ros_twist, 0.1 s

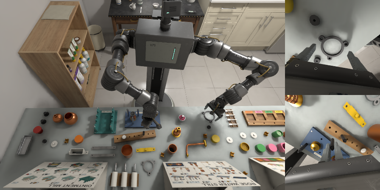R 525 -39 123, 1 0 -100, 88 -47 0, 13. L 344 433 44, 0 0 -100, -80 -60 0, 104. Base. Camera 911 -43 1090, -54 -6 -84, -12 99 1

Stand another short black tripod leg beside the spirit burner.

right_twist: {linear: {x: -0.234, y: -0.054, z: -0.002}, angular: {x: -0.02, y: -0.01, z: 0.15}}
right_gripper: {position: 0.000}
left_twist: {linear: {x: 0.000, y: 0.000, z: 0.000}, angular: {x: 0.00, y: 0.00, z: 0.00}}
left_gripper: {position: 0.104}
cmd_vel: {linear: {x: 0.000, y: 0.000}, angular: {z: 0.00}}
